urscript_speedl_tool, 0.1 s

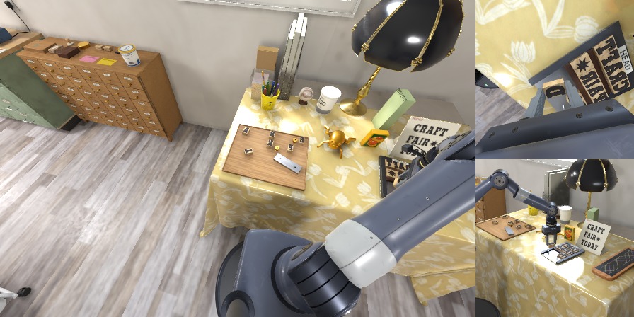R 675 668 335, 0 100 1, 62 0 78, 41. Base. Camera 751, 0 83 56, 100 0 0

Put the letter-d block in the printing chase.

speedl(in_tool([-0.121, 0.056, -0.002, 0.01, -0.01, -0.74]), a=5)
rq_move(174)
set_base([0.000, 0.000, 0.00])
